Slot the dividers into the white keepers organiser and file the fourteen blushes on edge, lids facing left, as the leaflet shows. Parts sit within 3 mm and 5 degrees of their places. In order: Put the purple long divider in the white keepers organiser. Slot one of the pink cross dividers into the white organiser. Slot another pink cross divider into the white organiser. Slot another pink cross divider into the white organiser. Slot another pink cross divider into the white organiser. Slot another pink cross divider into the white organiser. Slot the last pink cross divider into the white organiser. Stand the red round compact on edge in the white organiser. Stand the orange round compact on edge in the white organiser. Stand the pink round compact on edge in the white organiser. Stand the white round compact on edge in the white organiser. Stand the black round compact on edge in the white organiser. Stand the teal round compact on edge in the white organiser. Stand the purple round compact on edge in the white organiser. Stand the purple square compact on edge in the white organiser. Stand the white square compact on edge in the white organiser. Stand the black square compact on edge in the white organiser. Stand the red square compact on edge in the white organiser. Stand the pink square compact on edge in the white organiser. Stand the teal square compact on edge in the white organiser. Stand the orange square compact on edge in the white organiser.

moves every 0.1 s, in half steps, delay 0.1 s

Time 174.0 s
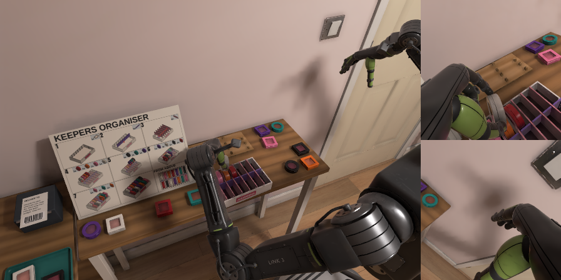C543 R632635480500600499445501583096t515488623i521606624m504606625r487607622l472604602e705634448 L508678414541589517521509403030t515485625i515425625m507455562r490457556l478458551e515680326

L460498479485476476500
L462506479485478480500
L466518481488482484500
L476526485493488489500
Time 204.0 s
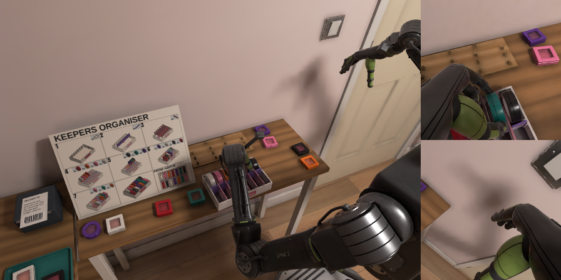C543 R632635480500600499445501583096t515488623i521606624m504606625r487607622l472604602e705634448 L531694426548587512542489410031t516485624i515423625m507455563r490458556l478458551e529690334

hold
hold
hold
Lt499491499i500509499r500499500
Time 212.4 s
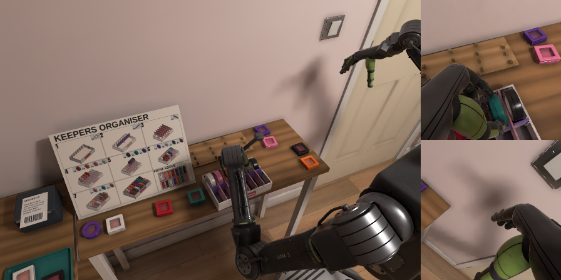C543 R632635480500600499445501583096t515488623i521606624m504606625r487607622l472604602e705634448 L530694425548587513542490410026t515482624i515426625m507455566r490458559l478459554e529691333

hold
Li500504500
Lt499496499i500503500m500500501
Lt499497500i500502500m500501502r500500501l500500501
Lt499498500i500502500r500500502l500501501
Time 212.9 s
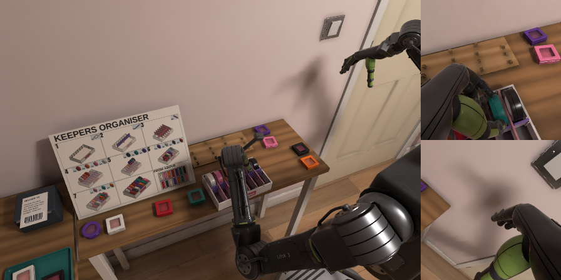C543 R632635480500600499445501583096t515488623i521606624m504606625r487607622l472604602e705634448 L530694425548587513542490410026t515482624i515426625m507456566r490458559l478459554e529691333

Li500501500m500501502r500501502l501501502
Lm500500502r500501502
Lt499499500l500500501
Lt500499500i500501500m500500499r500499500l499500500
Lt500501500i500499500r500499499l499500499
Lt500503500i500497500
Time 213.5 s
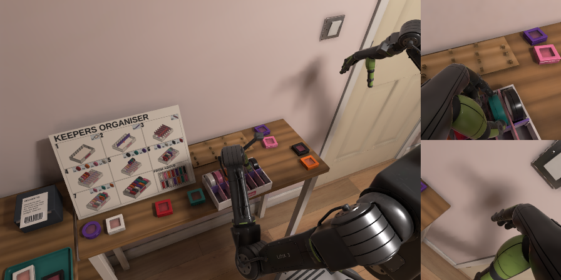C543 R632635480500600499445501583096t515488623i521606624m504606625r487607622l472604602e705634448 L530694425548587513542489410027t515483625i515426625m507457569r490459562l478460556e529691333

Lt500505500i500494500
Lt500506500i500494500m500500503r500500502l501500502
Lm500500504r500501503
Lt500501500m500500505
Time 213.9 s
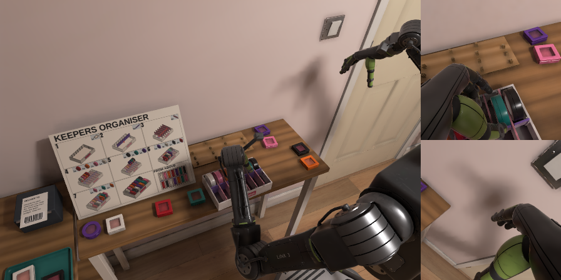C543 R632635480500600499445501583096t515488623i521606624m504606625r487607622l472604602e705634448 L530694425548587512542489410035t515488625i515419625m507457570r490459562l478460556e529691333

Lr500501503l500500502
hold
hold
L500500498m500500501l501500501
L500500500
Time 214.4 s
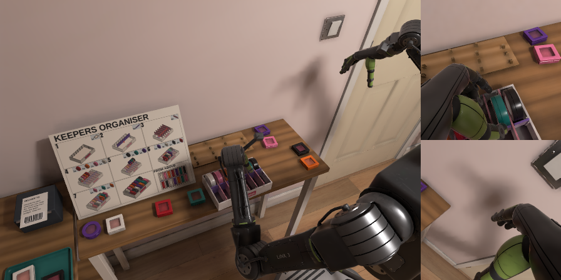C543 R632635480500600499445501583096t515488623i521606624m504606625r487607622l472604602e705634448 L530694425548587513542489410036t515489625i515419625m507457574r490460566l478460559e529691333

L500500502
L500498502
L500498502
L497498504
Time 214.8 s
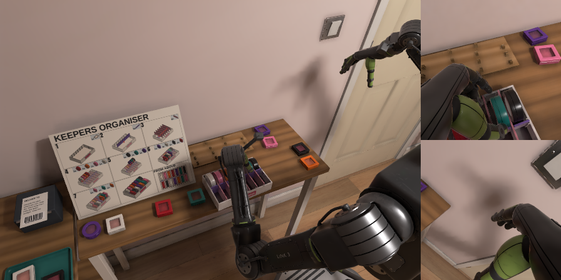C543 R632635480500600499445501583096t515488623i521606624m504606625r487607622l472604602e705634448 L530694426548587513542489410036t515489625i515419625m507457574r490460566l479460559e529691334

L497496504
L497496504t500499500
L498496502
L498496502t499498500
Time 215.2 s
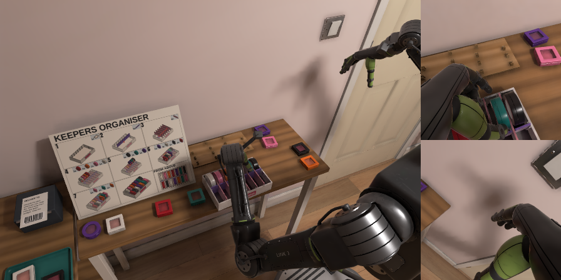C543 R632635480500600499445501583096t515488623i521606624m504606625r487607622l472604602e705634448 L529694427548587512542489410037t515489625i515419625m507457574r490460566l479460559e529690335

hold
hold
L501500496
L501500492
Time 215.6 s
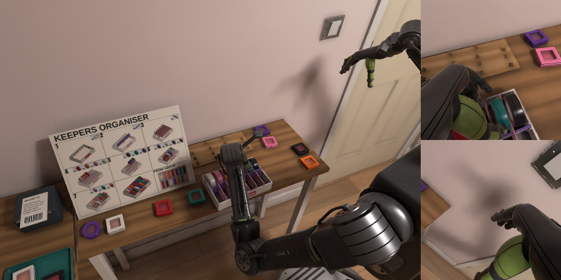C543 R632635480500600499445501583096t515488623i521606624m504606625r487607622l472604602e705634448 L529694427548587512542489410036t515489625i515419625m507457574r490460566l479460559e529690335

L501498492t500499499
L501498494
hold
L500498498t500501500
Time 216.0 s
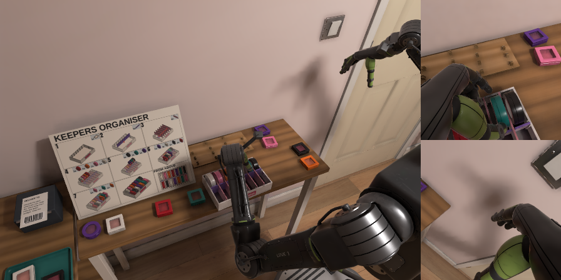C543 R632635480500600499445501583096t515488623i521606624m504606625r487607622l472604602e705634448 L529694426548587512542489410035t515487624i515419625m507457574r490460566l479460559e529690335

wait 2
L505500495
L509504491t500495501i500505500
hold
Lt500495500i500505500
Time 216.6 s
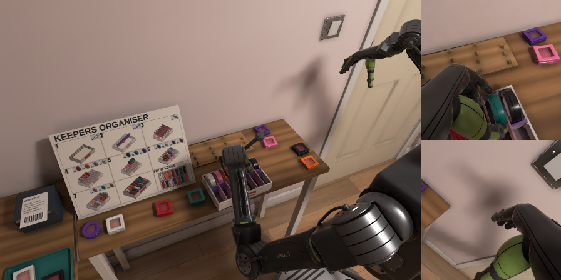C543 R632635480500600499445501583096t515488623i521606624m504606625r487607622l472604602e705634448 L531694426548587513542490410033t515486624i515420625m507457574r490460566l479460559e529691334

Lt500499500i500502500
Lt500495499i500504499m500500498r500500498l500500499
Lm500500497r500500497l500500497
Lt500493499i500505499m500500497
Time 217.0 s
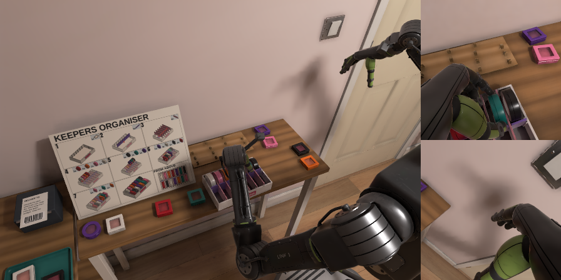C543 R632635480500600499445501583096t515488623i521606624m504606625r487607622l472604602e705634448 L531695425548587512542489410030t515485624i515424625m507457573r490460565l479460559e529691333

Lm500500497r500500497l500500498
Lm500500497r500500497l500500498
Lt500493499m500500497
Lm500500497r500499498l500499498
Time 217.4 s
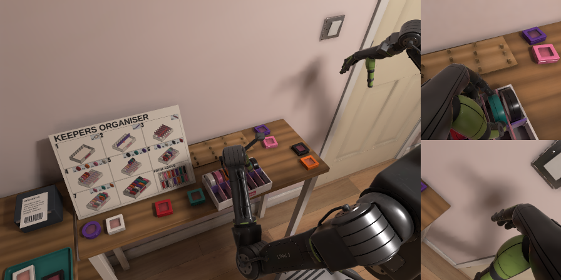C543 R632635480500600499445501583096t515488623i521606624m504606625r487607622l472604602e705634448 L531695425548587512542489410029t515485624i515425625m507457569r491460561l479460555e529691333

hold
L500496498m500499498
L498494498
L494494497
L491496495r499499499
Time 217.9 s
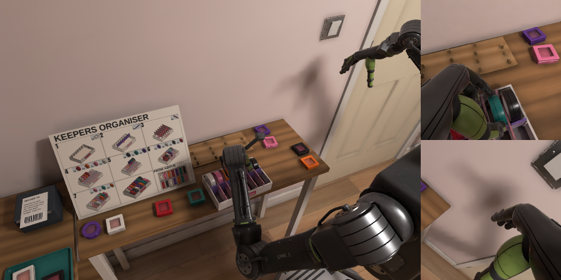C543 R632635480500600499445501583096t515488623i521606624m504606625r487607622l472604602e705634448 L531694425548587512542489410029t515485624i515426625m507456566r491459560l479459554e529691334

Lt500493500i500503500
L497500496i501505500
L499500496
hold
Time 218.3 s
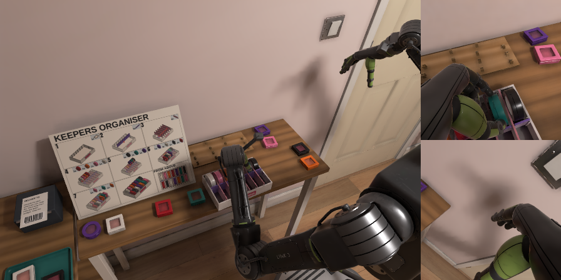C543 R632635480500600499445501583096t515488623i521606624m504606625r487607622l472604602e705634448 L529694425548587513542490410026t515482624i515426625m507456566r490458559l478459554e529691333

hold
Lt500496500i500502500m500500501
Lt500497500r500500501
Li500501500m500501502l501501501
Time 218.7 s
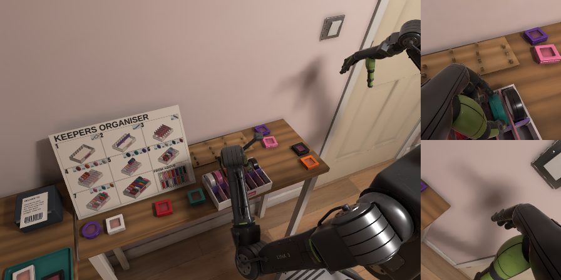C543 R632635480500600499445501583096t515488623i521606624m504606625r487607622l472604602e705634448 L529694425548587513542490410027t516482625i515426625m507456566r490458559l478459554e529691333

Lt499498500i500501500m500501502r500501502l501501502
Lm500500503r500501502
Li500501500r500501502l500500502
Lt499499500m500500501r500500501l500500501
Lt500499500i500501500m500500499r500500499l500500499
Lt500501500i500499500
Lt500503500i500497500
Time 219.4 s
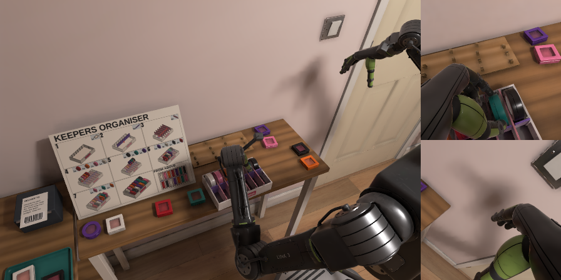C543 R632635480500600499445501583096t515488623i521606624m504606625r487607622l472604602e705634448 L529694425548587513542490410027t516483625i515425625m507456570r490459562l479460556e529690333

Lt500505500i500494500
Lt499506500i500494500m500501502r500500502l500500502
Lm500500504r500500503
Lt499501499m500500504r500499503l500500503
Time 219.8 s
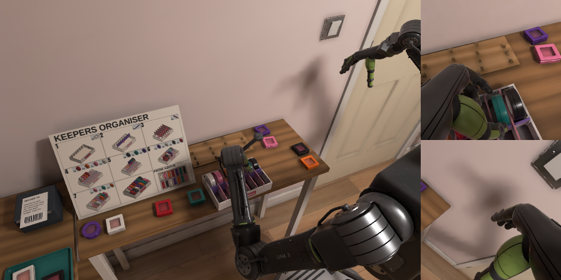C543 R632635480500600499445501583096t515488623i521606624m504606625r487607622l472604602e705634448 L529694425548587512542489410034t516488625i515420625m507456569r490459561l478460555e529691333

Lm500500503r500500502
Lr500500502
Ll501500501
Lr500500502
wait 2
Ll500501501
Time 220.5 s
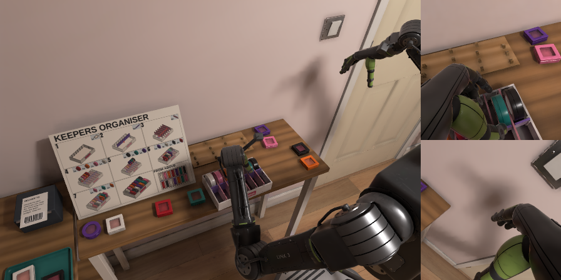C543 R632635480500600499445501583096t515488623i521606624m504606625r487607622l472604602e705634448 L530694425548587513542489410036t515489624i515418625m507457574r490459566l479460559e529691333

L500500500
L500500502
L499498504
hold
L498496502
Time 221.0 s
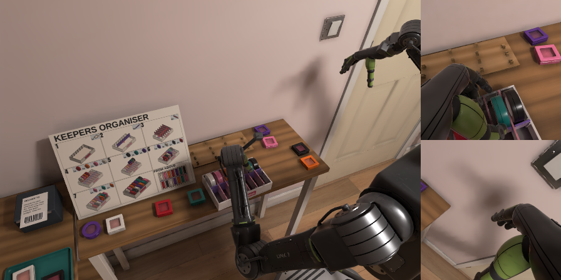C543 R632635480500600499445501583096t515488623i521606624m504606625r487607622l472604602e705634448 L530694426548587513542489410036t515489624i515418625m507457574r490459566l479461560e529690334

L497496504
L497496504
L498496502
L498498502
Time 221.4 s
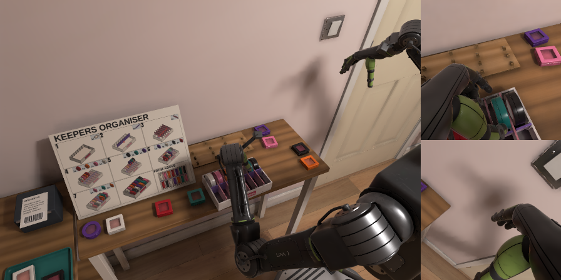C543 R632635480500600499445501583096t515488623i521606624m504606625r487607622l472604602e705634448 L529694427548587512542489410036t515489624i515418625m507457574r490459566l479461560e529690335

hold
hold
L501498496t500499501
L503498492
hold
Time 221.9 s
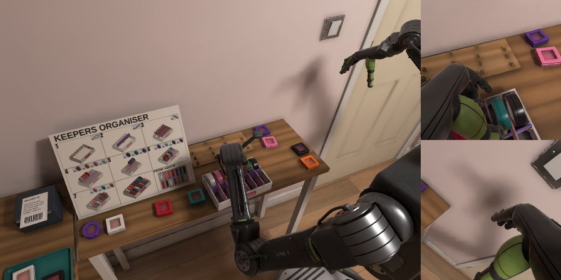C543 R632635480500600499445501583096t515488623i521606624m504606625r487607622l472604602e705634448 L529694427548587512542489410036t515489624i515418625m507457574r490459566l479461560e528690335

L501498494t500499500
hold
hold
hold
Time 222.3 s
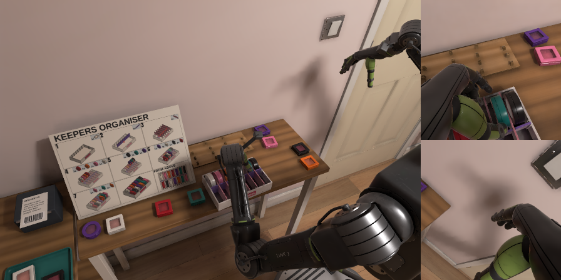C543 R632635480500600499445501583096t515488623i521606624m504606625r487607622l472604602e705634448 L529694426548587513542489410035t515488625i515418625m507457574r490459566l479461560e529690334

L497496496
L493492493
L487488488
L486486484
L493488475
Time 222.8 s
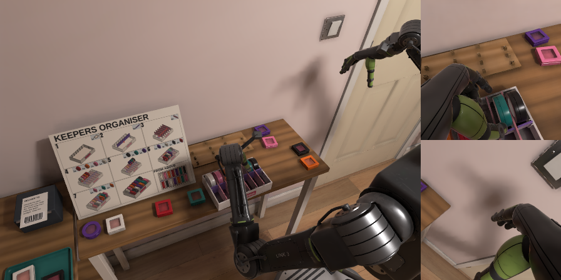C543 R632635480500600499445501583096t515488623i521606624m504606625r487607622l472604602e705634448 L528693425548587512542489410035t515488625i515418625m507457574r490459566l479461560e528690334

L506494467
L515498464
L517498464
L514498474
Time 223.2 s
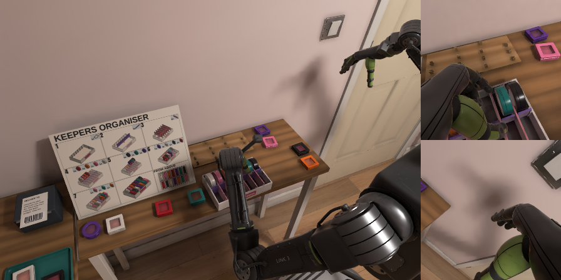C543 R632635480500600499445501583096t515488623i521606624m504606625r487607622l472604602e705634448 L528691419548587513543490410035t515488625i515418625m507457574r490459566l479461560e527690329

L508498485
L505500495
hold
L502498500
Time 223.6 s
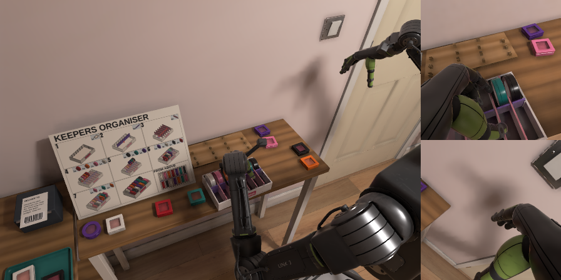C543 R632635480500600499445501583096t515488623i521606624m504606625r487607622l472604602e705634448 L531692415548587513543490410035t515488625i515418625m507457574r490459566l479461560e528691326

hold
L502498498
hold
hold
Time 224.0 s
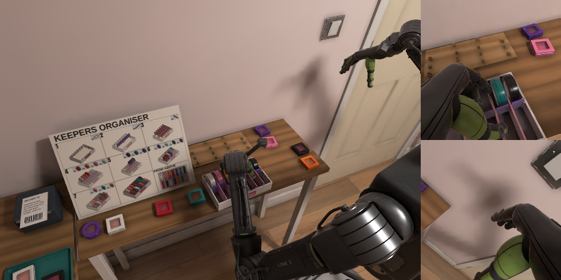C543 R632635480500600499445501583096t515488623i521606624m504606625r487607622l472604602e705634448 L531692416548587513543490410035t515488625i515418625m507457574r490459566l479461560e528691326

hold
hold
L500498498
L502498498
hold
hold
L500498498
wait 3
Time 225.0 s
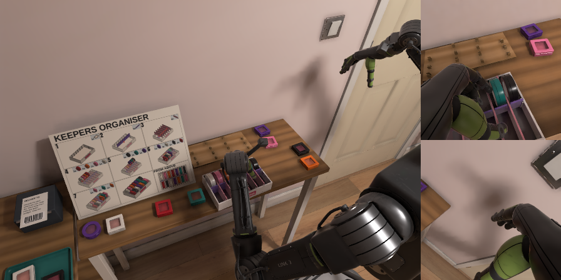C543 R632635480500600499445501583096t515488623i521606624m504606625r487607622l472604602e705634448 L531692416548587513542490410035t515488625i515418625m507457574r490459566l479461560e528691326

hold
L502498498
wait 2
L502498500
hold
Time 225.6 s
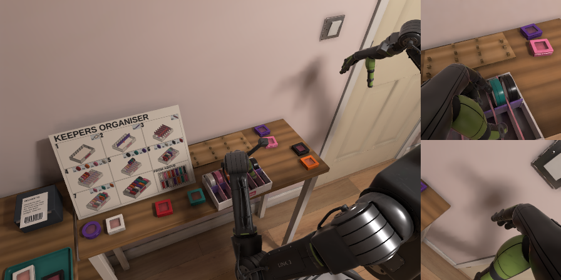C543 R632635480500600499445501583096t515488623i521606624m504606625r487607622l472604602e705634448 L532691416548587513543490410035t515488625i515418625m507457574r490459566l479461560e528691326

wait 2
L500498498
hold
L500496498
Li500499500
L500496498
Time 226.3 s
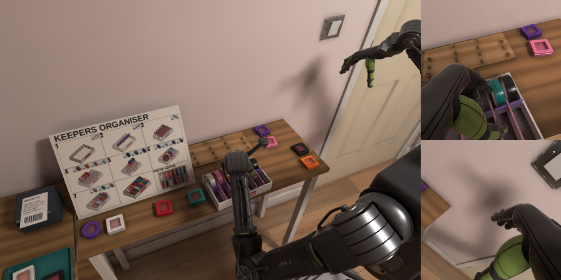C543 R632635480500600499445501583096t515488623i521606624m504606625r487607622l472604602e705634448 L532691416548587513543489410035t515488625i515418625m507457574r490459566l479461560e528691327

hold
Lt500501500
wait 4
L500496498
hold
hold
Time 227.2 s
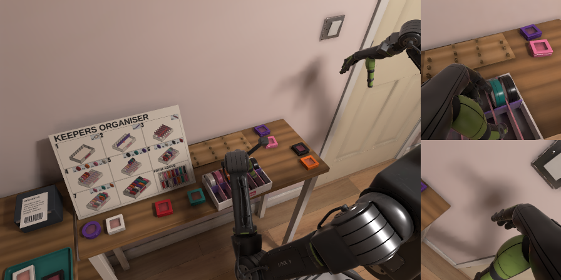C543 R632635480500600499445501583096t515488623i521606624m504606625r487607622l472604602e705634448 L532691416548587513543490410036t515488625i515418625m507457574r490459566l479461560e528691327

Li500501500
L499498496
L497500496
L495500495
L495500495
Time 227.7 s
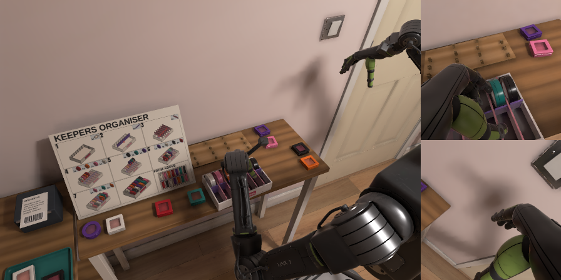C543 R632635480500600499445501583096t515488623i521606624m504606625r487607622l472604602e705634448 L531691416548587513542490410036t515488625i515418625m507457574r490459566l479461560e528691326

L495500495
hold
L496498497
hold
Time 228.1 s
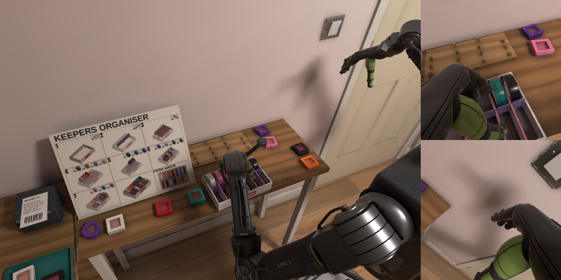C543 R632635480500600499445501583096t515488623i521606624m504606625r487607622l472604602e705634448 L531691415548587513542489410036t515488625i515418625m507457574r490459566l479461560e528691326

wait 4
L502498498
L504498499
L506498501
L506498501
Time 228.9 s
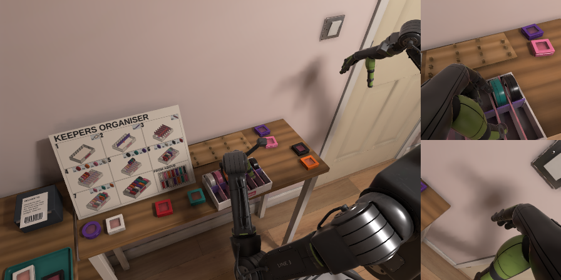C543 R632635480500600499445501583096t515488623i521606624m504606625r487607622l472604602e705634448 L531691415548587513542490410036t515488625i515418625m507457574r490459566l479461560e528691326

L506498501
hold
L502498498
L502496498
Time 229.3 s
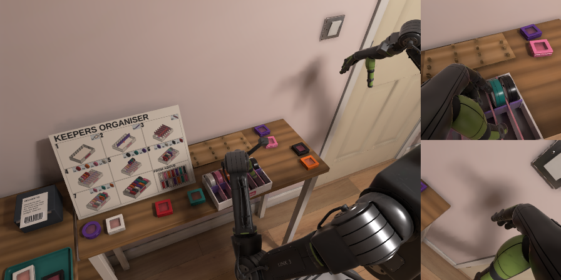C543 R632635480500600499445501583096t515488623i521606624m504606625r487607622l472604602e705634448 L532691416548587513543490410036t515488625i515419625m507457574r490459566l479461560e528691327

hold
hold
L500496498
Li500499500
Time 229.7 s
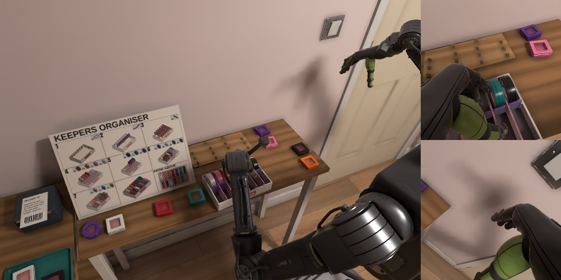C543 R632635480500600499445501583096t515488623i521606624m504606625r487607622l472604602e705634448 L532691416548587513543490410036t515488625i515419625m507457574r490459566l479461560e528691327

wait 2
Li501500500
L498500498
L497500496
L495498495
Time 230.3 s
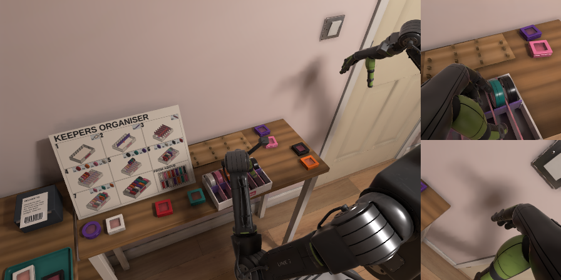C543 R632635480500600499445501583096t515488623i521606624m504606625r487607622l472604602e705634448 L532691416548587513542490410036t515488625i515418625m507457574r490459566l479461560e528691327

L495498495
L495500495i499500500
L495500495
L495498495
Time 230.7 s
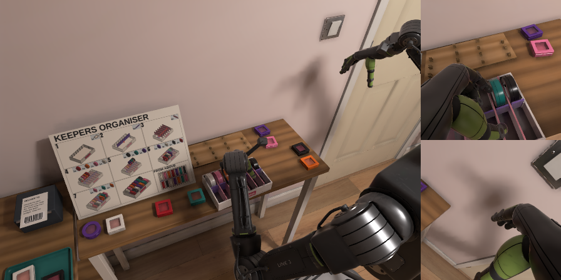C543 R632635480500600499445501583096t515488623i521606624m504606625r487607622l472604602e705634448 L531691415548587513542489410036t515488625i515418625m507457574r490459566l479461560e528691326

L495498495
hold
hold
hold
L498492498
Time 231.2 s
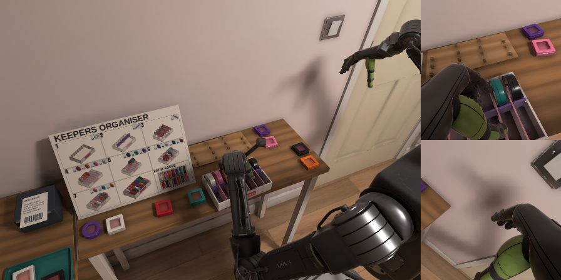C543 R632635480500600499445501583096t515488623i521606624m504606625r487607622l472604602e705634448 L530691415548587513542489410036t515488625i515418625m507457574r490459566l479461560e528691326

L496482497
L489462494500500502500
L475450489497500506500t500501500i500499500
L449464477494500517500
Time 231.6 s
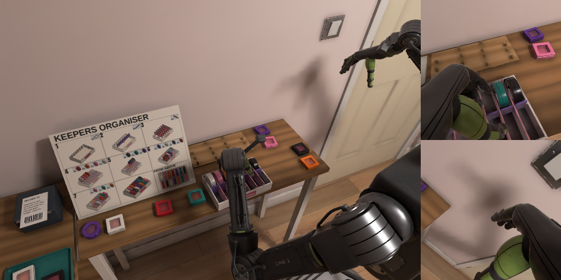C543 R632635480500600499445501583096t515488623i521606624m504606625r487607622l472604602e705634448 L528685414547587512543490410036t515488625i515418625m507457574r490459566l479461560e526689327

L424488466488502527500t500502500i500498500
L408498462488502533500e463468477
L405502459488502533500t500502500i500498500
L405504459488502533500
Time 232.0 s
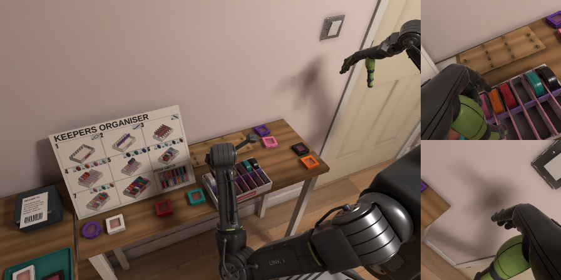C543 R632635480500600499445501583096t515488623i521606624m504606625r487607622l472604602e705634448 L511683407529596504544491411038t515490625i515416625m507457574r490459566l479461560e517682325

L403504459485502534500t500502500i500498500
L405504459485502534500
L407504459487502535500t500502500i500498500
L403504457487502535500
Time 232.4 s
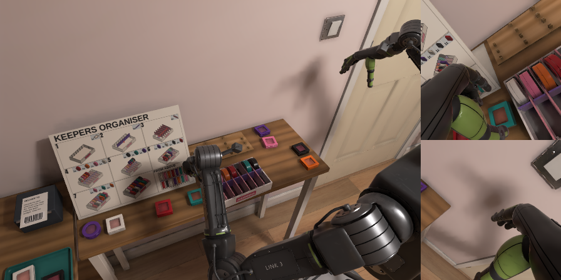C543 R632635480500600499445501583096t515488623i521606624m504606625r487607622l472604602e705634448 L488685398504600494544493411041t515492625i515414625m507457574r490459566l479461560e511675317

L403504457487502535500t500502500
L407506459487502535500
L407506459487502535500
L405506459485502534500
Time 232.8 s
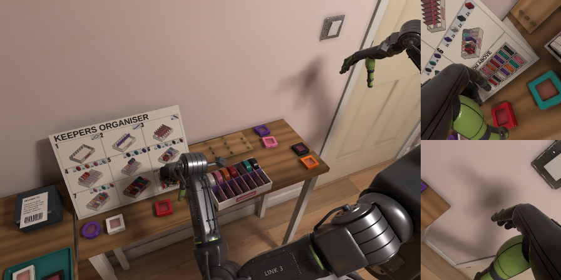C543 R632635479500600499445501583096t515488623i521606624m504606625r487607622l472604602e705634448 L466686389479596484544495411044t515494625i515413625m507457574r490459566l479461560e507669310

L405506459487502535500
L407506459487502535500
L407506459487502535500
L403506459487502535500
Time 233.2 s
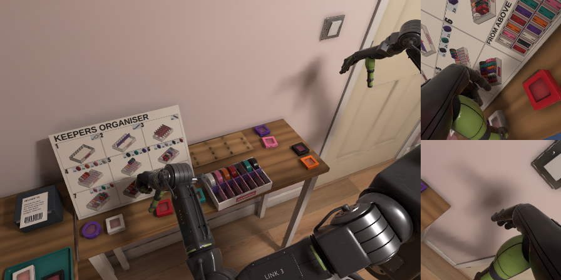C543 R632635479500600499445501583096t515488623i521606624m504606625r487607622l472604602e705634448 L444688380455586474544496410044t515494625i515413625m507457574r490459566l479461560e506665304

L405508459487502535500
L405508459487502535500
L406508461487504535500
L408506462488504533500
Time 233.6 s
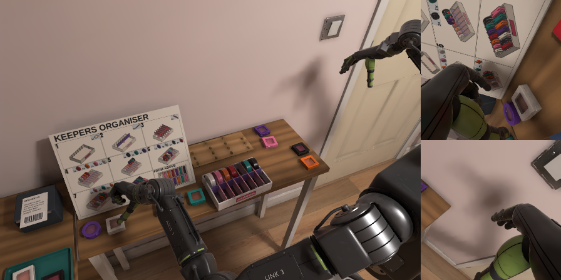C543 R632635479500600499445501583096t515488623i521606624m504606625r487607622l472604602e705634448 L422689370435568467544498410044t515494625i515413625m507457574r490459566l479461560e505663302

L416506465490502531500
L437506473493502525500
L462502485496502516500
L483498494499500508500
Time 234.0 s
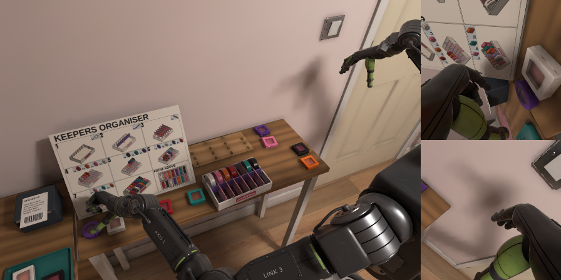C543 R632635479500600499445501583096t515488623i521606624m504606625r487607622l472604602e705634448 L405690363423552463542499409044t515494625i515413625m507457574r490459566l479461560e505663304

hold
hold
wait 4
L504498501
hold
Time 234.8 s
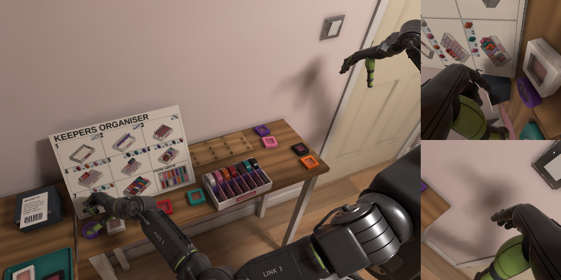C543 R632635479500600499445501583096t515488623i521606624m504606625r487607622l472604602e705634448 L404690363422550463542500409044t515494625i515413625m507457574r490459566l479461560e505664305

hold
hold
L504502499500508500500
L506510499500518500500
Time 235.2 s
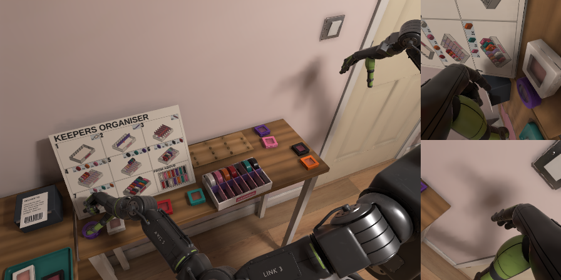C543 R632635479500600499445501583096t515488623i521606624m504606625r487607622l472604602e705634448 L404691363421550464542500409044t515494625i515413625m507457574r490459566l479461560e505664305

L506516499500524500500
L508518499500528500500
L506516499500526500500
L506512499500520500500
